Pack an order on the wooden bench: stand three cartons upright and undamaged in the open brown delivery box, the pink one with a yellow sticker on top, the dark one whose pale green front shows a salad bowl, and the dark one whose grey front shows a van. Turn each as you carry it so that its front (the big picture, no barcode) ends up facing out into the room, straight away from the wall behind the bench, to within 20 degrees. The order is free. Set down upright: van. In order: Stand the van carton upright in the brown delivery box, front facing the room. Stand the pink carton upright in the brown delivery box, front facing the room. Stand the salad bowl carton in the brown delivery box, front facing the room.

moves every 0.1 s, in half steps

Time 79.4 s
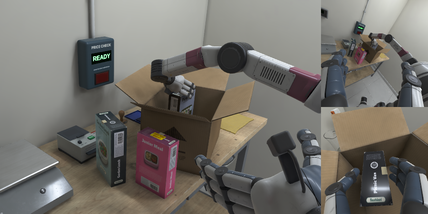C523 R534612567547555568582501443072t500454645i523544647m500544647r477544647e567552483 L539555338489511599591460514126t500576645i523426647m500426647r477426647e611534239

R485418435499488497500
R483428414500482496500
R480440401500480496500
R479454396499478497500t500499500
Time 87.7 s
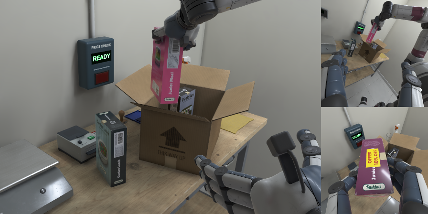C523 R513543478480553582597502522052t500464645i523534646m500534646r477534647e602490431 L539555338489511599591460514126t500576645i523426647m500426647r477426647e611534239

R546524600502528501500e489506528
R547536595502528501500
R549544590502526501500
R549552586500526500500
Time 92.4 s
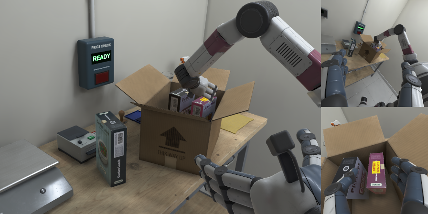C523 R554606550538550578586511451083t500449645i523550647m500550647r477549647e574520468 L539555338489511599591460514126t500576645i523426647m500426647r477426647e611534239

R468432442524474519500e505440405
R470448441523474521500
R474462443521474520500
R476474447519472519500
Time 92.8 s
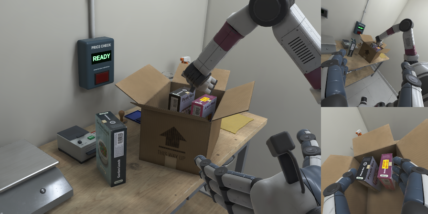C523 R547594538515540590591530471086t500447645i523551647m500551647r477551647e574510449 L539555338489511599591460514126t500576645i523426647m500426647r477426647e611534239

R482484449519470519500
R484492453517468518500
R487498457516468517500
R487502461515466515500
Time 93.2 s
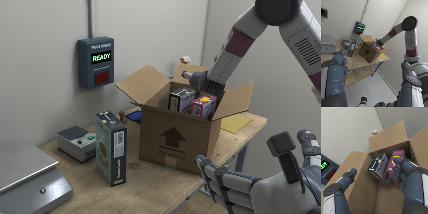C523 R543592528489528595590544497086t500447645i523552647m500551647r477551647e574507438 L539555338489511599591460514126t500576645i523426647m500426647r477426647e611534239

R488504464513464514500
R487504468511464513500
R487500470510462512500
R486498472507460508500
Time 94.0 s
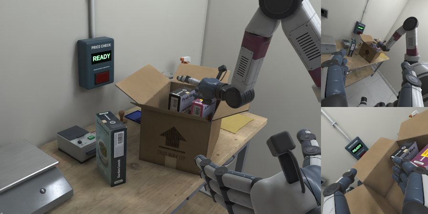C523 R535590515438516577571553546086t500447645i523552647m500551647r477551647e580505448 L539555338489511599591460514126t500576645i523426647m500426647r477426647e611534239

R473486479497462494500e539478521
R468484479494462490500e545474513
R464482478491462486500e547472505
R459480476489466483500e539472482
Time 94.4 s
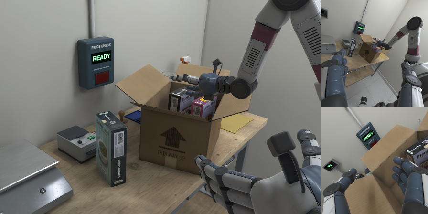C523 R528587510421524557560551562086t500447645i523552647m500551647r477551647e589500451 L539555338489511599591460514126t500576645i523426647m500426647r477426647e611534239

R453480473489468478500e535474473
R446478464489472474500e541472474
R443476458489478469500
R436474450488484467500
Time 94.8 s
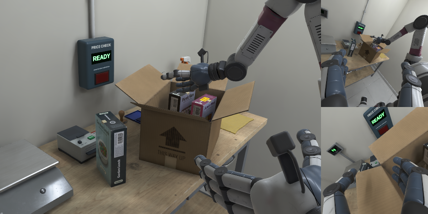C523 R517584503418542538556546569086t500447645i523552647m500551647r477551647e596494446 L539555338489511599591460514126t500576645i523426647m500426647r477426647e611534239

R432474441490488463500
R427474429493496462500
R424478418496502461500
R423488411497508462500
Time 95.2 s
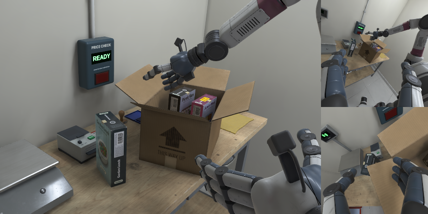C523 R503579489431564533564534569086t500447645i523552647m500551647r477551647e598492440 L539555338489511599591460514126t500576645i523426647m500426647r477426647e611534239

R426498410500512466500
R431520413504514468500e420538412
R436542416506516472500
R446568423509518475500
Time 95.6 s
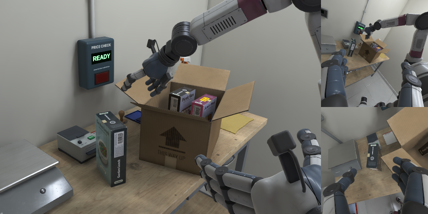C523 R489582471451577540577516562086t500447645i523552647m500551647r477551647e583500423 L539555338489511599591460514126t500576645i523426647m500426647r477426647e611534239

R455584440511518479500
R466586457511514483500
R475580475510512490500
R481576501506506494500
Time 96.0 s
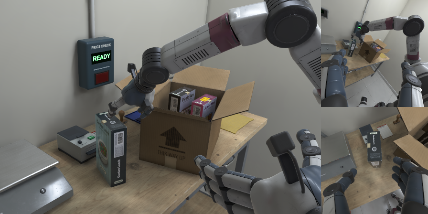C523 R481599461466579551584501554086t500447645i523552647m500551647r477551647e568516409 L539555338489511599591460514126t500576645i523426647m500426647r477426647e612534239

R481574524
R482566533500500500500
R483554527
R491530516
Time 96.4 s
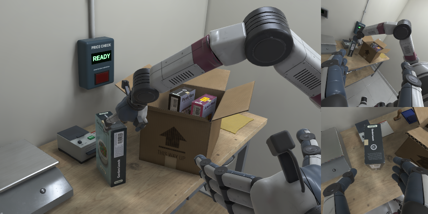C523 R477613467468579552585500553086t500447645i523552647m500551647r477551647e560526411 L539555338489511599591460514126t500576645i523426647m500426647r477426647e612534239

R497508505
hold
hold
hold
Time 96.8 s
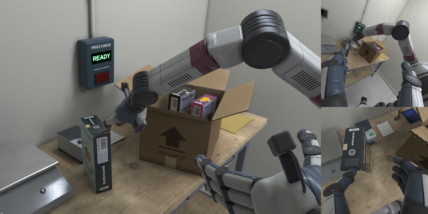C523 R477614467467579552585500553086t500447645i523552647m500551647r477551647e559527411 L539555338489511599591460514126t500576645i523426647m500426647r477426647e611534239

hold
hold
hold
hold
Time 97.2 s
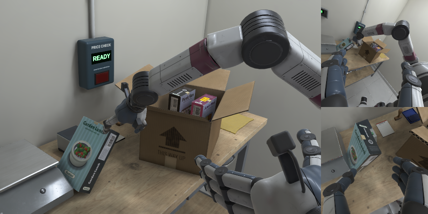C523 R477614467467579552585500553086t500447645i523552647m500551647r477551647e559527411 L539555338489511599591460514126t500576645i523426647m500426647r477426647e611534239

hold
R498504499t500502500i500498500m500499500r500499500
R494516499495500497500
R485534499488500493500t500501500
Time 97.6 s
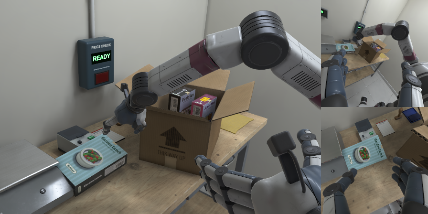C523 R477616467468580551585500553085t500448645i523550647m500551647r477551647e558528412 L539555338489511599591460514126t500576645i523426647m500426647r477426647e611534239

R476552498479500489500m500499500
R470566497475498484500
R467574498473498483500
R465578497470500484500
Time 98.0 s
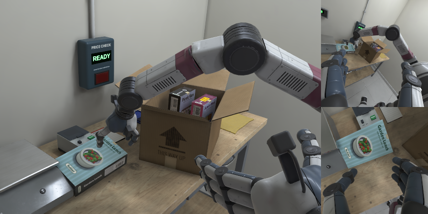C523 R471629466477590537585500553084t500448645i523550647m500550647r477550647e552537427 L539555338489511599591460514126t500576645i523426647m500426647r477426647e612534239

R468572496472500485500
R473562499474498489500
R480548499481498492500
R487534500487500495500
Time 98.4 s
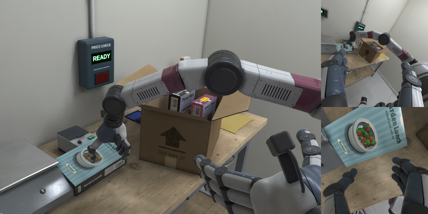C523 R466642465486597521585501553084t500448645i523550647m500550647r477550647e547556438 L539555338489511599591460514126t500576645i523426647m500426647r477426647e612534239

R492518498493500496500
hold
hold
hold
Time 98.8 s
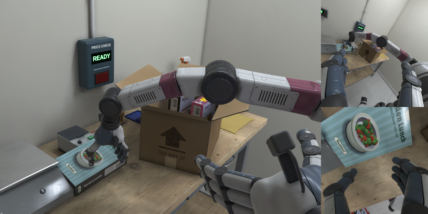C523 R465644465487598518585501553084t500448645i523550647m500550647r477550647e546562440 L539555338489511599591460514126t500576645i523426647m500426647r477426647e611534239

hold
L500502500
R500498500 L500506500
Re502500505 L500510500e500510500
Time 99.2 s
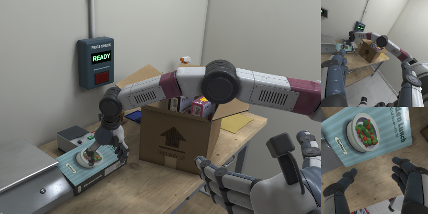C523 R465644465487598518585501553084t500448645i523550647m500550647r477550647e546561440 L539556338489511599591460514126t500576645i523426647m500426647r477426647e611534239

Re503502504 L500514500e502516501
R500500500e502506501 L500516500e502520501
Re503504499 L500520500e500520500
Re502506501 L500524500e500524500
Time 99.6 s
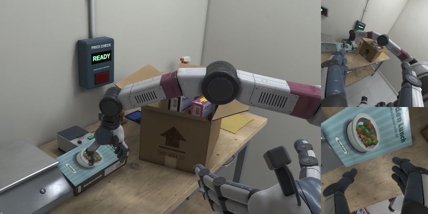C523 R465644465487598518585501553084t500448645i523550647m500550647r477550647e546562441 L539560338489511599591460514126t500576645i523426647m500426647r477426647e611538239

Re503508499 L500530500e500530500
R500500500e503508499 L500532500e500534500
Re503508499 L498534499e498536499
Re503508499 L498538499e498538499
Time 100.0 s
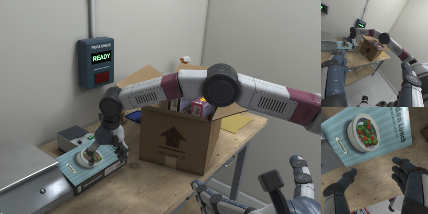C523 R465644465487598518585502553084t500448645i523550647m500550647r477550647e547564441 L539567338489511599591460514126t500576645i523426647m500426647r477426647e611544239

R500498500e503508499 L500542500e499542497
Re503508499 L500542500e497544496
Re503508499 L498544499e497542496
Re504508497 L498546499e496544495
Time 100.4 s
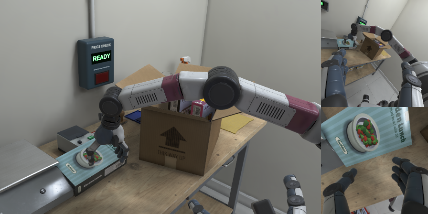C523 R465644465487598518585502553084t500448645i523550647m500550647r477550647e548565441 L539576338489511599591460514126t500576645i523426647m500426647r477426647e611553238

R500498500e504506497 L498548499e494546494
Re503504499 L498544499501500498500e494544494
Re503504499 L498540499e497540494
Re501504498 L499538502e494540494
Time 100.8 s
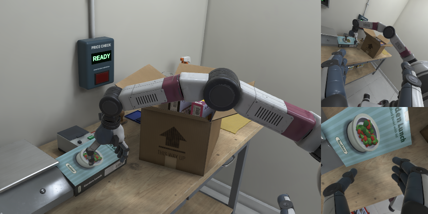C523 R465643465487598518585502553084t500448645i523550647m500550647r477550647e548567440 L538585338489511599590460514126t500576645i523426647m500426647r477426647e609562237

Re501504498 L499534502e497538494
R500500500500500500500e502502496 L500536500e495540493
Re502502496 L498536499e495540493
Re501502498 L498538499e493542492
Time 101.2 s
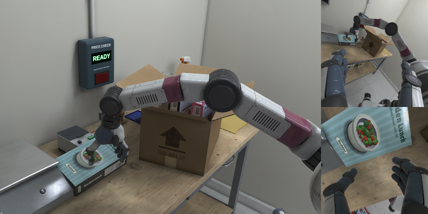C523 R465643465487597518585502553084t500448645i523550647m500550647r477550647e548567440 L538593338489511599590460514126t500576645i523426647m500426647r477426647e608570236

Re501504498 L500536500e493542492
Re499504497 L500536500e494542490
Re499504497 L500534500e493542492
Re500504496 L500536500e494544490
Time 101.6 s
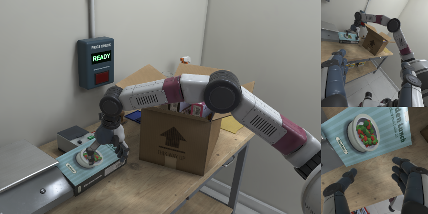C523 R465643465487597518585502553084t500448645i523550647m500550647r477550647e548568439 L538600338489511599590460514126t500576645i523426647m500426647r477426647e607579234

Re500506496 L500538500e493548487
R500500500e500506496 L500536500e493548487
Re499508497 L502532501e493550487
Re499508497 L500528500e493548487
